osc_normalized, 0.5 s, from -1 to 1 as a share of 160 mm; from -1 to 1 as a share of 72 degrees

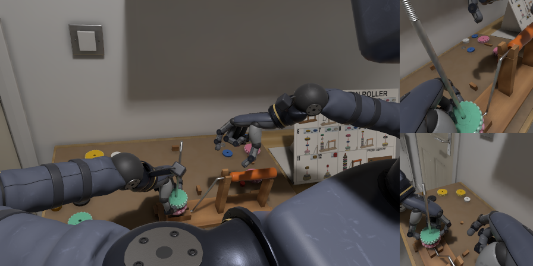R 442 -41 212, -23 39 -89, 86 50 0, 45, tips 15 6 121, 15 88 122, 6 44 74, -10 40 66, -21 39 59. L 439 87 85, -19 -35 -92, -86 50 -2, 35, tips 16 -12 112, 15 -81 112, 6 -45 62, -10 -43 56, -22 -42 51. Base. Camera -45 266 670, 74 -33 -58, -33 -94 11

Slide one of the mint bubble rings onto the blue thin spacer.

[0.000, 0.000, 0.000, 0.000, 0.000, 0.000, 0.07, 0.000, 0.000, 0.000, 0.000, 0.000, 0.000, 0.000, 0.000, 0.000, 0.000, 0.000, 0.000, 0.000, 0.000, 0.000, 0.000, 0.000, 0.000, 0.000, 0.000, 0.000, 0.12, 0.006, 0.080, 0.059, -0.007, -0.064, 0.061, 0.000, 0.000, 0.000, 0.000, 0.000, 0.000, 0.000, 0.000, 0.000, 0.000, 0.000, 0.000]
